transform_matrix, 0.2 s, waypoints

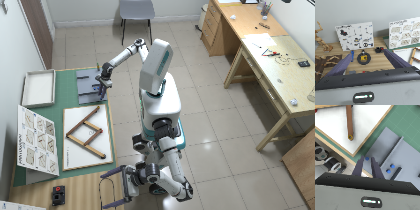R 405 -356 51, 28 17 -95, 54 -84 1, 28. L 381 503 377, 83 0 -56, 3 -100 4, 128. Base. Camera 299 891 1510, -17 -60 -78, -98 17 8
right matrix: 0.793 0.543 0.276 0.405 0.514 -0.840 0.172 -0.356 0.325 0.005 -0.946 0.051; gripper: 0.028
left matrix: 0.561 0.033 0.827 0.381 0.053 -0.999 0.004 0.503 0.826 0.041 -0.562 0.377; gripper: 0.128
base: 0.000 0.000 0.000

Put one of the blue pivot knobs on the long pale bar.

right matrix: 0.793 0.543 0.276 0.404 0.514 -0.840 0.173 -0.355 0.326 0.005 -0.946 0.035
left matrix: 0.561 0.033 0.827 0.381 0.053 -0.999 0.004 0.503 0.826 0.041 -0.561 0.377
